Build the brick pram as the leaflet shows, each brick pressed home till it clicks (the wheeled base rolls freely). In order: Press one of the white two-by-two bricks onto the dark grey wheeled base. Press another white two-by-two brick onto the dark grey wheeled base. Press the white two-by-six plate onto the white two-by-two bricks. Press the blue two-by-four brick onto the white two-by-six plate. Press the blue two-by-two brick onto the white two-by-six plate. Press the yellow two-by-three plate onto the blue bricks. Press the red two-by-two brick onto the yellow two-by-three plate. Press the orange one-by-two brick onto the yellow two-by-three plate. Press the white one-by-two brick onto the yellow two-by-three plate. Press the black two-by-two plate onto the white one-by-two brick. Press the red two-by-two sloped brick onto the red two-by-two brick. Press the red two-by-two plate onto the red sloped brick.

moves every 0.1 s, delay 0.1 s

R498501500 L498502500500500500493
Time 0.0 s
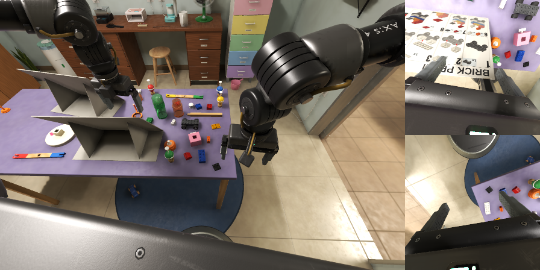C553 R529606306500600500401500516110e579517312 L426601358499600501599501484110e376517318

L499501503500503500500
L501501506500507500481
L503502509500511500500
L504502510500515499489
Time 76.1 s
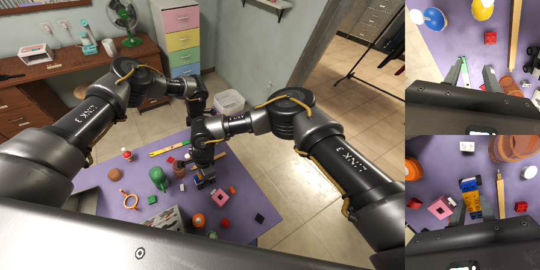C553 R501667319500600500456500590031e554570317 L493663373500600500506500400046e453563339

hold
hold
R501506500
R501503500
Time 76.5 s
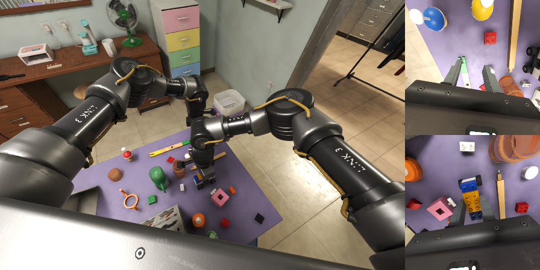C553 R501668319500600500456500590031e554570317 L493663373500600500506500400046e453563339

R501502500
hold
hold
hold
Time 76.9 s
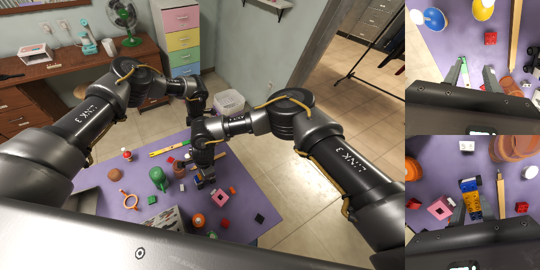C553 R502668319500600500456500590031e554570317 L493663373500600500506500400046e453563338

hold
R500502500500500500515
hold
hold
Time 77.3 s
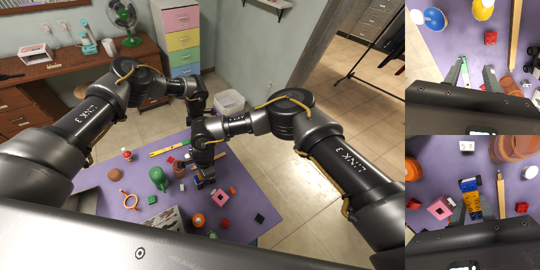C553 R502668319500600500456500590033e554570317 L493663373500600500506500400046e453563338

hold
hold
hold
R502495499 L503502498500498500500
R505486498 L509505494500494500500
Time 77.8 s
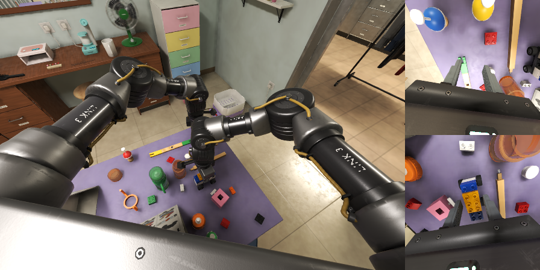C553 R502668319500600500456500590046e555570317 L493663373500600500506500400046e453563338

R517483496500501500500 L517507490500490500503
R534489492500503500500 L523509486500487500500
R546495489500503500500 L526513484500485500500
R551497487500503500500 L527518484500484500500
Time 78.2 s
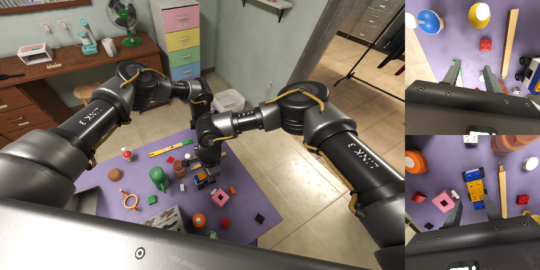C553 R514662316500600501459499591046e567566318 L502666367500600500524500403049e459567337

R550498487499503500500e548488498 L521522487500487500500
R549498487499503500500 L512523493500493500500
R548499484500503500500 L505518497
R547501480500503500500 L501510499
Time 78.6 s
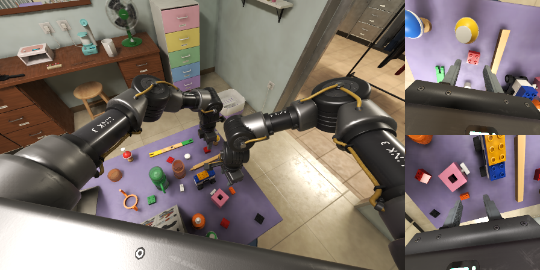C553 R531661311500600500462499593046e587563316 L507674364500600500535500406049e465575333

R545504476499503500500
R542507473499504499500
R534510475
R523513482500502500500
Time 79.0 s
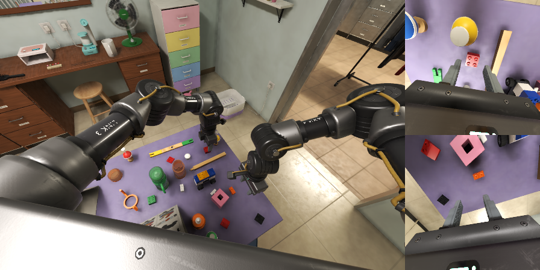C553 R549662301500600500467500594046e603565311 L508675364500600500535500406049e465575333

R513512490
hold
hold
hold
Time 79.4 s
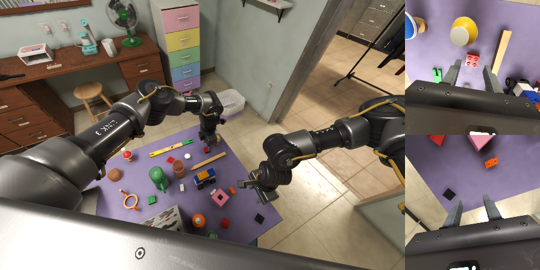C553 R554665297499600500468500595046e607568308 L508675364500600500535500406049e465575333

hold
hold
L499511500500499500500
L498520500
